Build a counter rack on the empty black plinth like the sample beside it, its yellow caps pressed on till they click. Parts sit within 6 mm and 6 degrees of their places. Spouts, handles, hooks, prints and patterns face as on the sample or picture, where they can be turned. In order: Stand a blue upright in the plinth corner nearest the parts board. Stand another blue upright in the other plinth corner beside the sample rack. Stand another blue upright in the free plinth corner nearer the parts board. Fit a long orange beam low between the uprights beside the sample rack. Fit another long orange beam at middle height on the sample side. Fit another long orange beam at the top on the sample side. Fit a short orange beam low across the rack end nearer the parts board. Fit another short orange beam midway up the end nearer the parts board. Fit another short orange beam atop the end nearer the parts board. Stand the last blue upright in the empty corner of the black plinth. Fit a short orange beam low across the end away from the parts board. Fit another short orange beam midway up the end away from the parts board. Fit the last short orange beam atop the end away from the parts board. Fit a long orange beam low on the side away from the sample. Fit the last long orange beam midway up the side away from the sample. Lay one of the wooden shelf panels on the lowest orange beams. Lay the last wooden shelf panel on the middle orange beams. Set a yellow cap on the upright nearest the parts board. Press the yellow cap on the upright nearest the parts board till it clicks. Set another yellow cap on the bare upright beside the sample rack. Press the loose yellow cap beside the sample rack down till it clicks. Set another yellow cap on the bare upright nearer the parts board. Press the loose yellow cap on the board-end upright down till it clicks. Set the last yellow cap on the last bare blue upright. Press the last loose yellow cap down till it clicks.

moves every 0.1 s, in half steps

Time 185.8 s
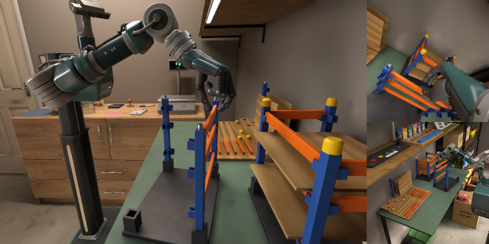C518 R519530370508600497596491474013t514533624i524560626m506561626r490541565l479539559e416517383

R557492578497498497500
R564498588r500499501
R566504589497498500500e566498534
R564510590497498503500
R560520589498498506500
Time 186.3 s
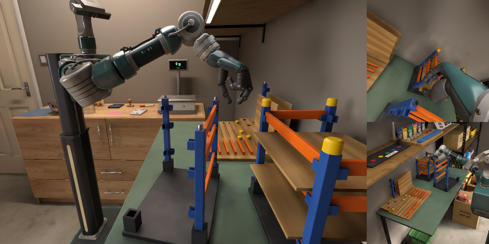C518 R536531391507600495597492476013t514533624i524560626m506561626r490540566l479539559e432517391

R556536588498498509500
R551548587496498510500
R549552587498500511500
R547550589499500510500
R546550590498498509500
